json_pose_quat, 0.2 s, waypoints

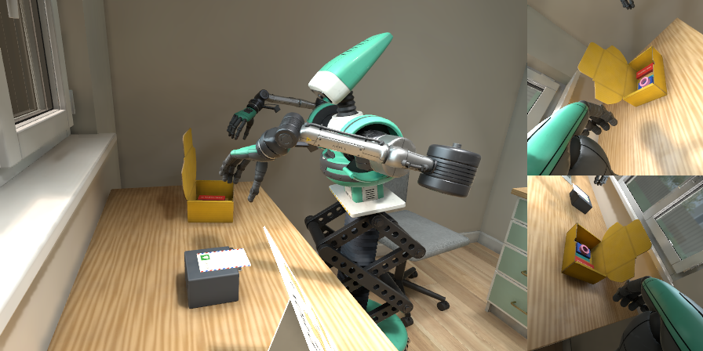R 444 -326 213, 30 5 -95, 47 86 19, 76, tips 15 1 124, 21 92 126, 4 93 126, -12 93 122, -28 94 107. L 446 325 210, 30 -5 -95, -46 87 -19, 77, tips 15 -1 124, 21 -93 125, 4 -94 125, -13 -94 121, -28 -95 107. Base. Camera 467 1101 495, -9 -95 -31, -100 8 5
{"right": {"position": [0.444, -0.326, 0.213], "rotation": [0.141, 0.257, 0.954, 0.063], "gripper": 0.076, "thumb": [0.015, 0.001, 0.124], "index": [0.021, 0.092, 0.126], "middle": [0.004, 0.093, 0.126], "ring": [-0.012, 0.093, 0.122], "little": [-0.028, 0.094, 0.107]}, "left": {"position": [0.446, 0.325, 0.210], "rotation": [0.138, -0.252, 0.956, -0.061], "gripper": 0.077, "thumb": [0.015, -0.001, 0.124], "index": [0.021, -0.093, 0.125], "middle": [0.004, -0.094, 0.125], "ring": [-0.013, -0.094, 0.121], "little": [-0.028, -0.095, 0.107]}, "base": [0.000, 0.000, 0.000]}

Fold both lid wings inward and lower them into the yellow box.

{"right": {"position": [0.457, -0.310, 0.212], "rotation": [0.194, 0.190, 0.958, 0.088], "little": [-0.027, 0.094, 0.107]}, "left": {"position": [0.460, 0.309, 0.211], "rotation": [0.188, -0.189, 0.960, -0.084], "index": [0.021, -0.092, 0.125], "middle": [0.004, -0.093, 0.125], "ring": [-0.013, -0.093, 0.122], "little": [-0.028, -0.094, 0.107]}}
